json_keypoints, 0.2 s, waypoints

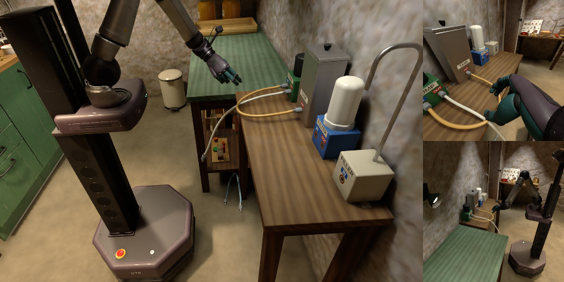R 520 190 943, 61 10 -78, 22 -97 4, 41, tips 15 19 125, 23 74 126, 6 75 125, -10 40 66, -22 39 60. Base. Camera 434 -797 1402, -3 78 -62, 100 -2 -7
{"arm": {"points": [446.1, 177.7, 1036.8, 512.9, 219.5, 941.4, 526.3, 160.4, 944.1], "thumb": [14.6, 18.7, 124.6], "index": [23.4, 74.3, 125.7], "middle": [6.3, 74.5, 125.2], "ring": [-10.1, 40.2, 66.2], "little": [-21.5, 39.0, 59.5]}, "base": [0.0, 0.0, 0.000]}

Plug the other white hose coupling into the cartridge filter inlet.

{"arm": {"points": [440.8, 161.4, 1036.1, 502.9, 201.4, 936.7, 525.7, 145.8, 947.3], "thumb": [15.1, 18.5, 124.2], "index": [23.4, 74.6, 125.8], "middle": [6.3, 74.7, 125.5], "ring": [-10.2, 40.2, 65.9], "little": [-21.3, 38.9, 59.3]}, "base": [0.2, 0.0, 0.000]}
